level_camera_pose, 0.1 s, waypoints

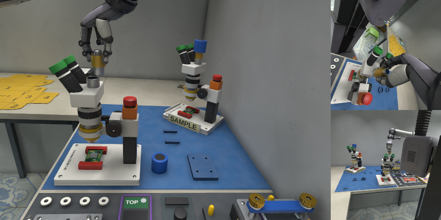R -138 100 472, 1 100 -1, -89 1 45, 23, tips 13 21 104, 20 57 105, 5 57 105, -8 36 46. Base. Camera 413, 3 42 91, 100 -7 0
R465525368501600499411501545023t500500500i500500500m500500500r500500500 B500500500

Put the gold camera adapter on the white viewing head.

R460525374501600500410501544009t501513497i499493498m500493497
